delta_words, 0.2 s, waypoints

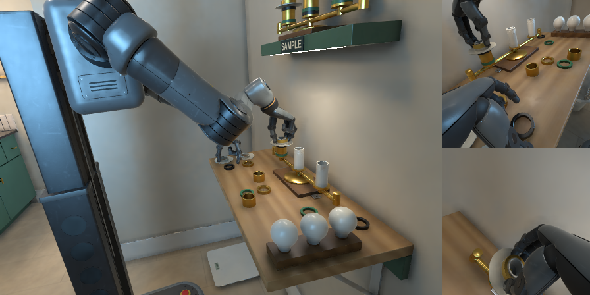R 207 297 916, -1 100 0, 93 1 36, 38, tips 15 20 123, 26 74 124, 6 74 124, -13 40 61. L -2 387 958, -17 91 -37, -94 -4 33, 47, tips 16 -3 123, 27 -89 124, 6 -44 75, -13 -40 66. Base. Camera 421, -3 33 94, 100 9 0

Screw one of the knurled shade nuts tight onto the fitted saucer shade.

R right 2 up 1 near 1 cw 25 tipright 1 close 15t505534489i499484496m500483494r500501497 L right 0 close 1t500500500i500501500m500500500r500500500 B500500500
